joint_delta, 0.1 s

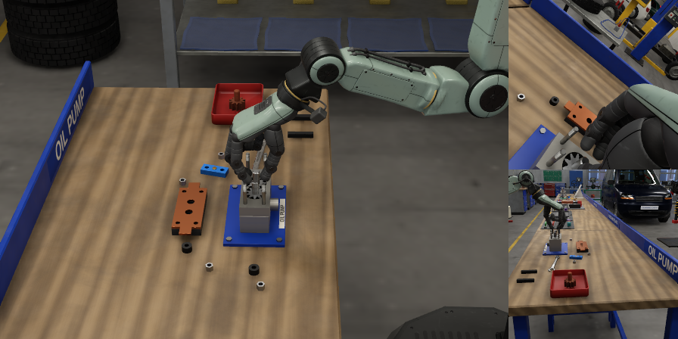R joints -17 0 113 -9 -77 13, 553 132 938, 0 0 -100, 100 5 0, 15, tips 20 40 148, 31 74 150, 8 74 150, -13 49 79. Torso joints 759. Base. Camera 471 1494 1859, 5 -83 -56, -100 -5 -2

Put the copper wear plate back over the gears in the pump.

R500501503500494499504t499497500i501501499m500501499r500500501 B500500500
